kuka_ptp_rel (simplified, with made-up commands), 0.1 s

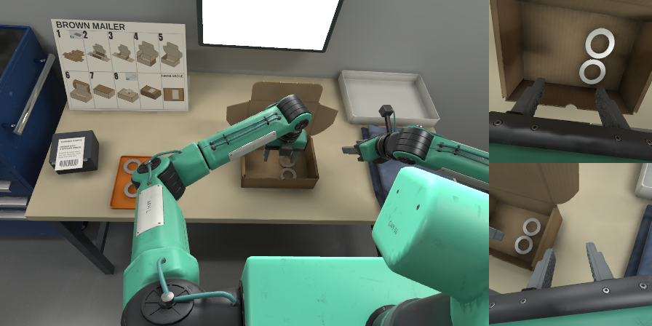R joints 69 57 -84 120 49 -56 44, 591 -202 979, 54 28 -80, 46 -89 0, 45. L joints 58 14 -67 88 57 -101 62, 588 9 913, 2 0 -100, -4 -100 0, 72. Torso joints 702. Base. Camera 36 192 1733, 54 -8 -84, -2 -100 8

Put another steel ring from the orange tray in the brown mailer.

R: PTP_REL {A1 0.06, A2 0.04, A3 0.03, A4 0.03, A5 0.09, A6 -0.03, A7 -0.04}
L: PTP_REL {A1 0.15, A2 3.03, A3 0.78, A4 2.05, A5 1.35, A6 -0.12, A7 -1.61}
